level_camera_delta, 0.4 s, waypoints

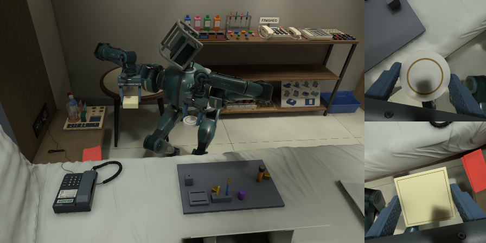R -230 713 1159, 2 96 -27, -100 0 -9, 74. L 70 739 1039, -16 97 -20, -76 1 65, 73. Base. Camera 1547, 2 59 81, 100 -4 0

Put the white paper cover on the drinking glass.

R500500500500500500498 L500500500500499500499 B500499487
